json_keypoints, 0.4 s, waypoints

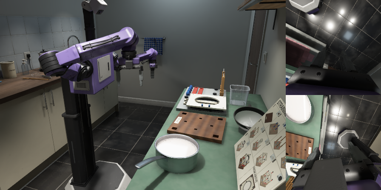R 410 -345 303, 0 0 -100, -96 -29 0, 94. L 324 603 102, 0 0 -100, -24 97 0, 48. Base. Camera 707 -1274 578, -23 92 -32, 97 24 -2
{"right": {"points": [410.0, -345.2, 423.1, 464.5, -329.1, 303.0, 355.3, -361.8, 303.2]}, "left": {"points": [324.5, 602.9, 221.6, 316.3, 635.5, 101.5, 332.6, 569.8, 101.6]}, "base": [0.0, 0.0, 0.000]}

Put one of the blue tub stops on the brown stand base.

{"right": {"points": [409.5, -345.2, 423.6, 464.0, -329.3, 303.5, 354.9, -362.2, 303.7]}, "left": {"points": [325.3, 603.0, 221.0, 317.0, 635.7, 101.0, 333.4, 570.0, 101.0]}, "base": [0.0, 0.0, -0.071]}
